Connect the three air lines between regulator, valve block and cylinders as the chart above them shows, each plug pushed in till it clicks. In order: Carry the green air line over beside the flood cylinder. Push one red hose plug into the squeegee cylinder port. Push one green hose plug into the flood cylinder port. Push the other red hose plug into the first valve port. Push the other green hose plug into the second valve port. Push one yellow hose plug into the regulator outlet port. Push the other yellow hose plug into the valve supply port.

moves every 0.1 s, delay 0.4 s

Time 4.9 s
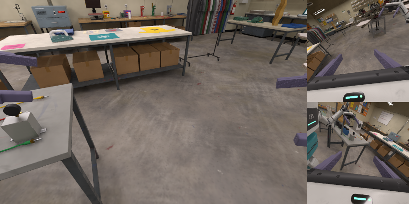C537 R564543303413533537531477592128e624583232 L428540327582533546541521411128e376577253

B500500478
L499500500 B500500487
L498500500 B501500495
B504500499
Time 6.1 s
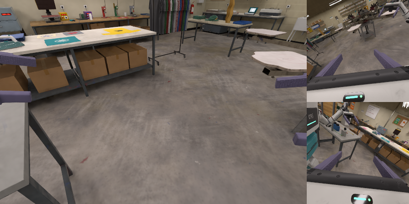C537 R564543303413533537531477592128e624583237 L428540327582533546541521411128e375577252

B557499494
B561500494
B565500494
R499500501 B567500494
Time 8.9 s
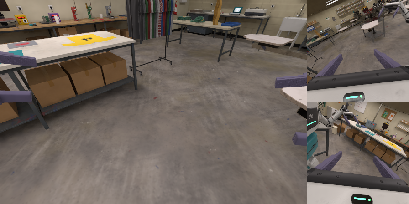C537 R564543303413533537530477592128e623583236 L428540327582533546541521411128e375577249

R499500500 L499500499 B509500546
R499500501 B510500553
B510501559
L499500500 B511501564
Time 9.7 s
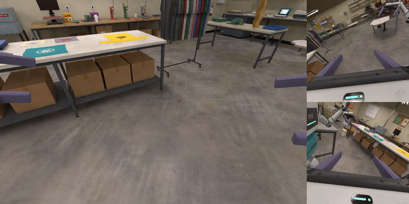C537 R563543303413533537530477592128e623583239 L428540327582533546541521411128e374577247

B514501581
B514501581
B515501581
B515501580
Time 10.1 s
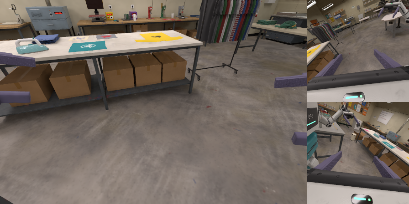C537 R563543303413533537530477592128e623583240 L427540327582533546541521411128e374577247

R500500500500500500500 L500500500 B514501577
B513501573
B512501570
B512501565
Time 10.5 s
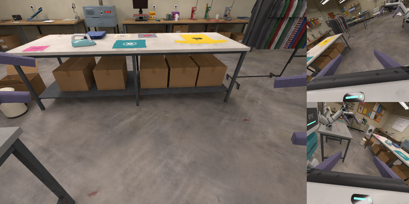C537 R563543303413533537530477592128e623583240 L427540327582533546542521412128e374577247

B511501559
B510500553
L501500500 B508500546
B507500539
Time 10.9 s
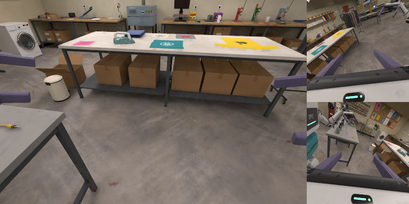C537 R563543303413533536530477593128e623583239 L427540327582533546542521412128e374577247

R501500499 B505500531
B504500522
L501500500 B502500514
R501499500
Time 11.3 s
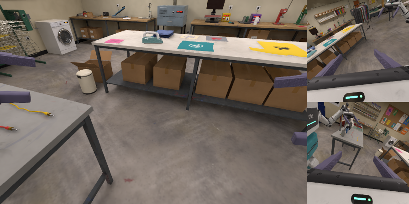C537 R563543303413533536530477593128e623583237 L428540327582533546541521411128e374577248

hold
L501499500
hold
hold
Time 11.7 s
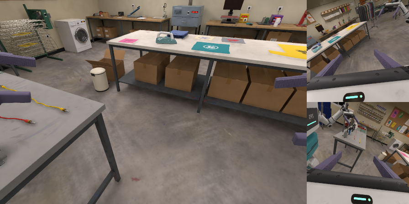C537 R563543303413533537530477593128e624583235 L428540327582533546541521411128e375577250

hold
L491508496500501506493
L482517492499503512484
L477523489499504515500
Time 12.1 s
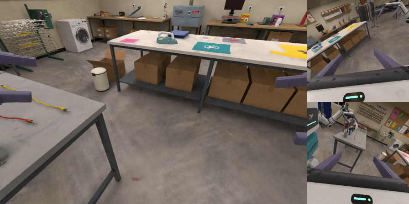C537 R564543303413533537530477592128e624583235 L428540327582533546541521411128e375577250

L475525489499504517474
L474526488499504518500
L473525488499504518491e489484483
L473525488499504518500e486477478
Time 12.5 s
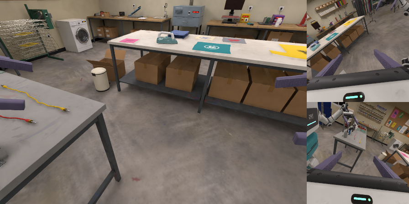C537 R564543303413533537530477592128e624583235 L422546324578545543535526410112e373574248

L473525488499504518491e490482482
L472525489499504518500e493486485
L472524489498504518491e494487485
L472524488498504518500e495489486
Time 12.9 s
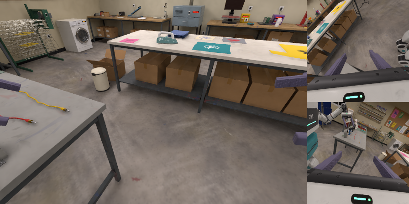C537 R564543303413533537530477592128e624583235 L410557319566565538521533408093e368568241

L472524488499504518490e497494488
L471524489499504518500e498497488
L471523489499504518491e498496486
L472523489499504518500e499497486
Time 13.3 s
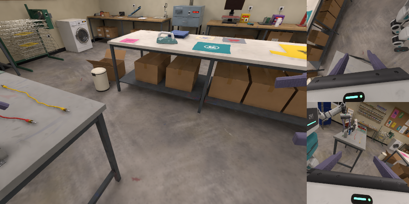C537 R564543303413533537530477592128e623583235 L397568314548581533506535407075e366563235

L471522489499504518491e500500486
L471522489499504518500e500499483
L471523489499504518492
L470523490499504518500e503506486
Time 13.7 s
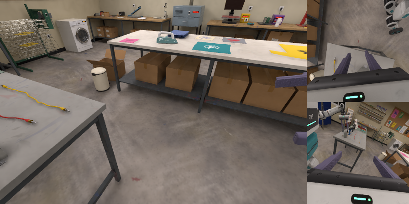C537 R564543303413533537530477592128e624583235 L385578309527591530491534406056e365562228

L469522491499504518490e502501482
L468523494499503518500
L466525497499504518494
L463527503499504517500
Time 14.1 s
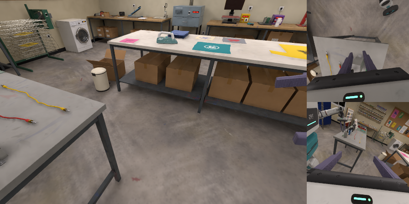C537 R564543303413533537530477592128e624583235 L372588304503596528476528407039e366564222

L461528508499503516500
L466525511500503513500
L473519511500502510500
L484511508
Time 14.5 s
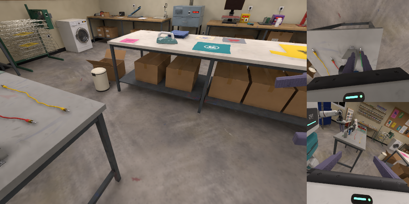C537 R564543303413533537530477592128e624583235 L357600303480594527464519409024e367564215

L494505504500500502500
L499501502
hold
hold
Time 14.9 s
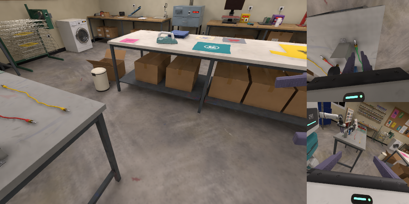C537 R564543303413533537530477592128e624583235 L345608307467590527459512410024e367563215

hold
L500500500
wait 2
L500510502
L501520504
L500522505501499500500
L498518505
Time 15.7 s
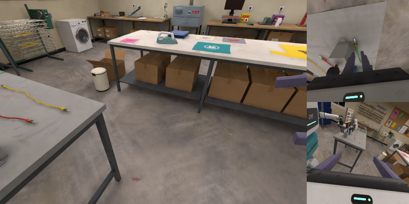C537 R564543303413533537530477592128e624583235 L344608307466590527459512410024e366563216

L497515504
L496512504
L497508502
L498505501499500501500
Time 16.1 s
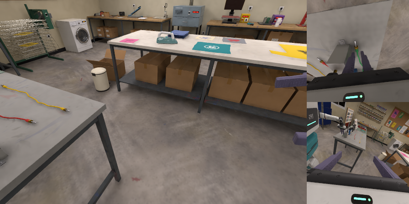C537 R564543303413533537530477592128e624583235 L344617309466590527460512409024e366563216

L498503498495500503500
L498503496491500504500
L499502496492500503500
L499501498496500501500
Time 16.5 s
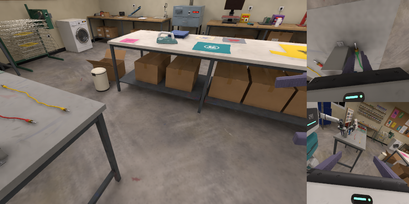C537 R564543303413533537530477592128e624583235 L343621310466590527460512409024e366562217

L499500499498500501500
L500500500
L500500500500500500500
L500500500500500500477
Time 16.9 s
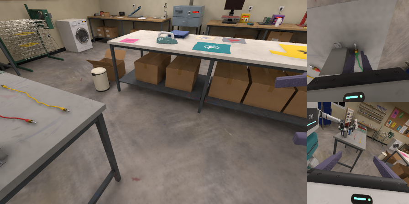C537 R564543303413533537530477592128e624583235 L342622309462591518459501409024e364558222

L500500500
hold
hold
hold
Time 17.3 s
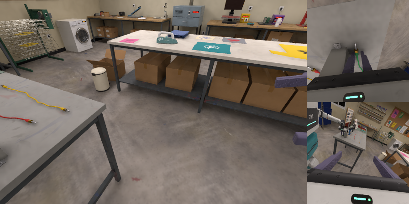C537 R564543303413533537530477592128e624583235 L342622309461591517459500409024e364557222

hold
hold
hold
L501487498
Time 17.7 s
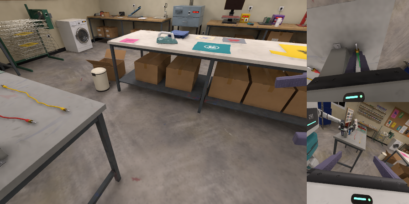C537 R564543303413533537530477592128e624583235 L342622309461590517459500409013e364557223

L504474496500500499500
L509469494501500498500
L516470491502499496500
L530474486503498492500e504510490
L543479482505497488500e506514485
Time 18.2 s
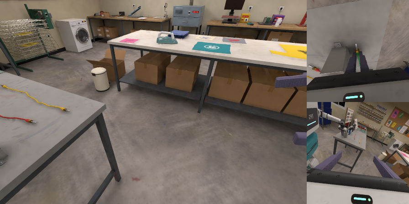C537 R564543303413533537530477592128e624583235 L343616308462591518459500409013e365558221

L547480481506497485500
L546478483507497483500
L539473487507497483500e506512492
L531468490507497483500e502502493
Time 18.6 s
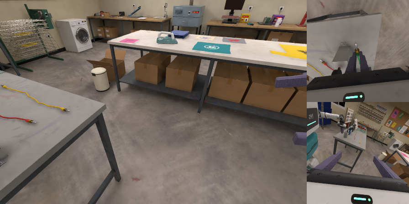C537 R564543303413533537530477592128e624583235 L355605303471593522462510408013e366564216

L525464493507497482500e499495494
L520461496508497482500e499495497
L515457498508497482500e497491499
L511455500508497482500e496491503
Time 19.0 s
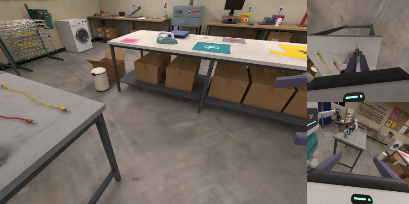C537 R564543303413533537530477592128e624583235 L372592296493594532471529409013e369569212

L510455500507497483500e496493506
L509455500508497483500e497491503
L508456499508497483500e497491503
L507457498508497483500e498496505
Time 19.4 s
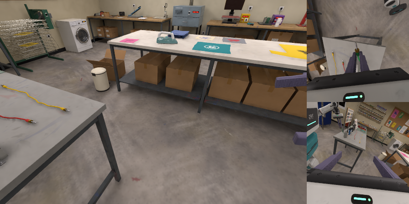C537 R564543303413533537530477592128e624583235 L380571295519587545488548413013e368566211

L506458497508497483500e499501505
L505460496508497483500e499501505
L504461495508497483500e500503503
L503461494508497483500e500502503
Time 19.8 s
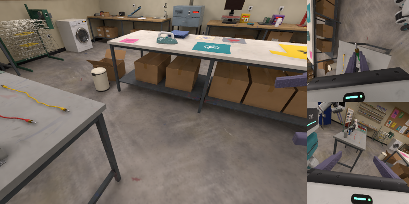C537 R564543303413533537530477592128e623583235 L383554294535576555503557418013e367563213

L502462493508497483500e501504501
L502464492508497483500
L501464491508497483500
L500464490508496483500
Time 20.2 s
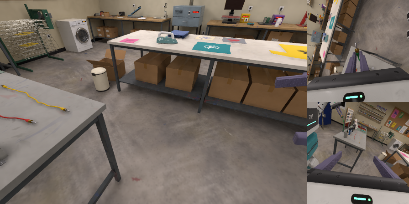C537 R564543303413533537530477592128e624583235 L384537292550558565523563426013e367563215

L500465490508497483500
L500466489509497483500
L499467489509497483500e504509495
L497467488508497483500
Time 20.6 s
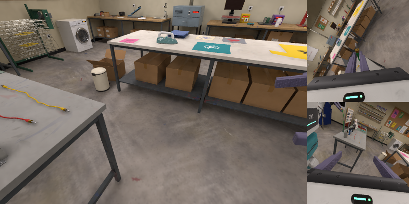C537 R564543303413533537530477592128e624583235 L385521288558535574543563436013e367565216

L497467487508497483500
L497467487508497483500
L496469487508497483500
L496469486509497483500
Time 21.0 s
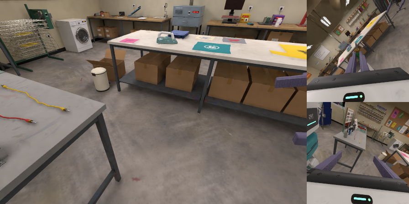C537 R564543303413533537530477592128e624583235 L384506283560510579562557446013e368568215

L496469485509497483500
L495469485508497483500
L495469485508497483500
L494469485509497483500
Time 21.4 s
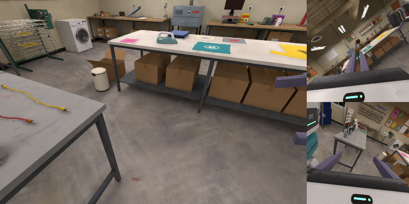C537 R564543303413533537530477592128e624583235 L382492277556485582577545455013e370572215

L494469485509496483500
L494470485508497483500
L494470484508497483500
L494471485508497483500
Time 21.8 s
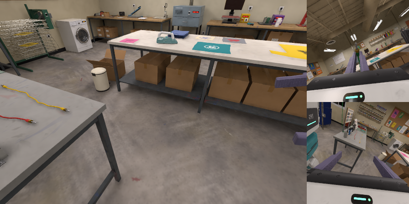C537 R564543303413533537530477592128e624583235 L380478270545462581589528464013e372575214

L495476487508497486500
L496483491506498490500
L497491495503499495500
L499497498501500498500
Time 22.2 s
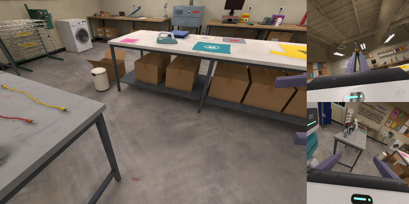C537 R564543303413533537530477592128e624583235 L377465264528444577595508471013e373577212

hold
hold
hold
hold
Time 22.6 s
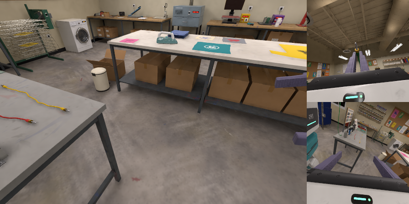C537 R564543303413533537530477592128e624583235 L376460261521437575596500473013e373577211

hold
hold
L496500490
L491500478
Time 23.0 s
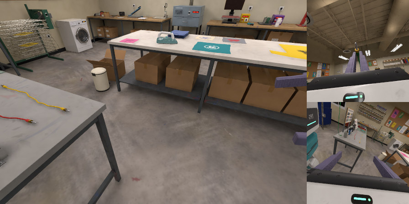C537 R564543303413533537530477592128e624583235 L376460261521437575596500473013e373577211

L487500467
L485500460
L483500457
L484499458
L488499468
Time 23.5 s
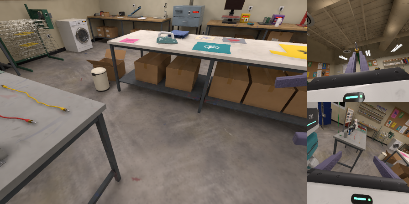C537 R564543303413533537530477592128e624583235 L373460252521437575596500473013e373576211

L492499479
L494500484
L494500484e487482529
L493500483e479465553
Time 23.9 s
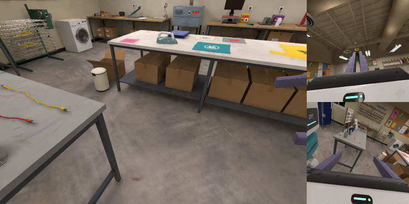C537 R564543303413533537530477592128e624583235 L366460235521437575596500473013e371571209

L493499484e483458546
L495499487e491467524
L498499493e497485509
hold
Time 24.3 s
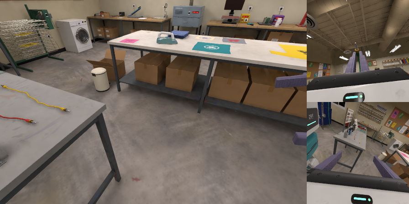C537 R564543303413533537530477592128e624583235 L363461228522437574596500472013e366563220

hold
hold
hold
hold
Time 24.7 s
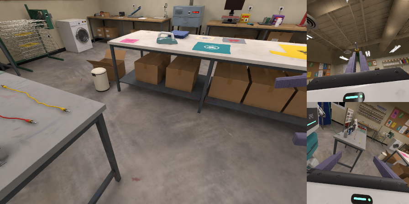C537 R564543303413533537530477592128e623583235 L362461224521437575596500472013e363554227

hold
hold
hold
hold
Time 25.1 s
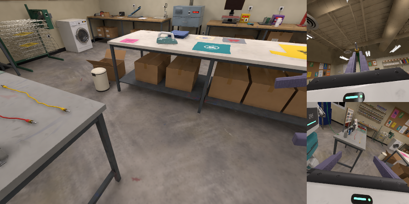C537 R564543303413533537530477592128e623583235 L362461225521437575596500472013e363555227

hold
hold
hold
hold
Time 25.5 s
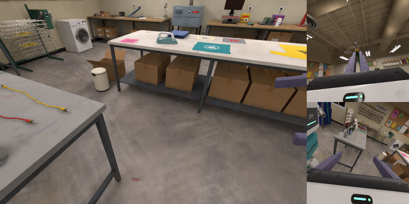C537 R564543303413533537530477592128e623583235 L362461225521437575596500472013e363555226

hold
hold
hold
hold
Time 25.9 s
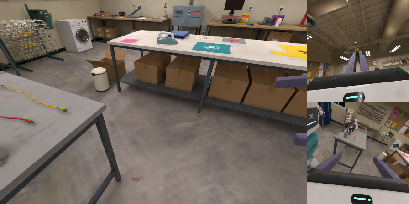C537 R564543303413533537530477592128e623583235 L362461225521437575596500472013e363555226

hold
hold
hold
hold
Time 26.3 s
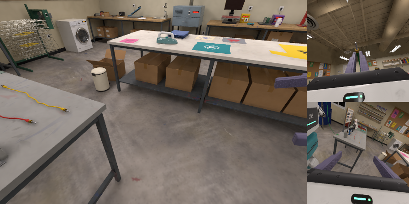C537 R564543303413533537530477592128e623583235 L362461225521437575596500472013e363555226

hold
hold
hold
hold
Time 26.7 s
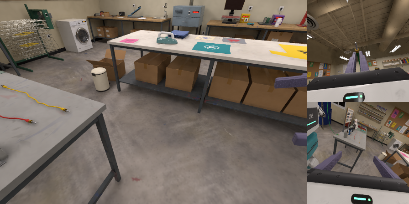C537 R564543303413533537530477592128e623583235 L362461225521437575596500472013e363555226

hold
B502500499
B508500496
B517500493
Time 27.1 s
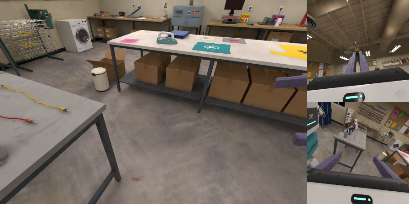C537 R564543303413533537530477592128e623583235 L362461225521437575596500472013e363555226

B526500490
B534500486
B542499483
B549499480
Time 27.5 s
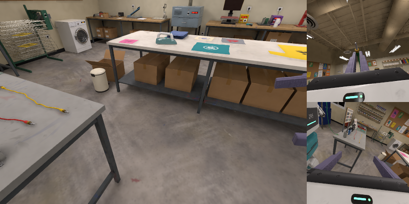C537 R564543303413533537530477592128e624583236 L362461224521437575596500473013e364555227

B555499477
B559499475
B563498474
R501500500 B566498473
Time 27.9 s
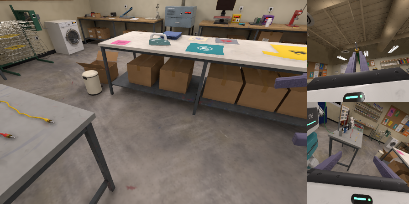C537 R564543303413533537530477592128e623583235 L362461224521437575596500472013e364555227

L501499501 B568498472
B569498471
B568498472
B566498473
